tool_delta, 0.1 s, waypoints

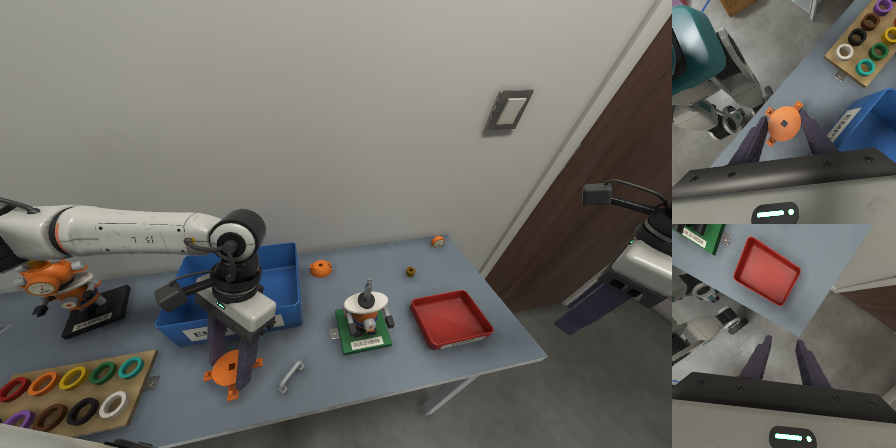R 392 351 184, 0 100 0, 84 0 54, 45. L -188 449 140, -21 91 -35, -86 0 52, 60. Base. Head 13 40. Camera 529, 0 64 77, 100 0 0

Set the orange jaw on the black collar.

R499500501500500500500 L492466432500500499488 B500500500 E501500
